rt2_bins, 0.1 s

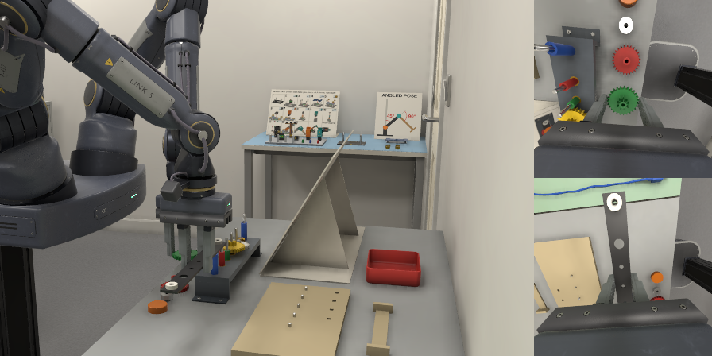R 449 -272 901, 0 0 -100, -100 0 0, 27. L 340 -41 839, 1 0 -100, -100 -1 -1, 56. Base. Camera 790 -1205 1257, -23 95 -21, 97 23 1

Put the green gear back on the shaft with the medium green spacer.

0 128 128 128 128 128 128 255 135 129 139 128 128 128 146 128 128 128
